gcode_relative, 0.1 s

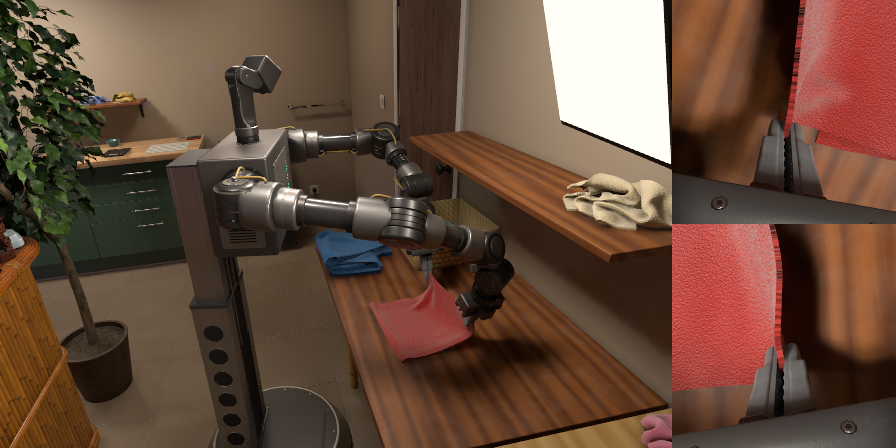R 640 -185 75, -14 38 -91, 94 33 -1, 3. L 561 44 93, 8 -26 -96, -94 -33 1, 3. Base. Camera 354 -1197 822, -6 92 -40, 100 4 -6

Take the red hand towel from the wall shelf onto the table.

T1 G91 G1 X7.7 Y3.0 Z-8.1 A0.2 B-0.6 C0.0 S0.0
T2 G91 G1 X7.8 Y2.5 Z-8.3 A-0.2 B-0.6 C0.0 S2.4
